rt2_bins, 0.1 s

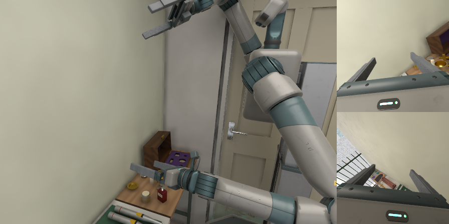R 451 353 776, 49 76 -42, 59 -65 -48, 128. L 434 409 251, 98 -16 -10, -19 -91 -37, 128. Camera 83 956 661, 41 -87 -28, -90 -43 3

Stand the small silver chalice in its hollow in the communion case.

0 128 128 128 128 128 128 0 128 128 128 128 128 128 0
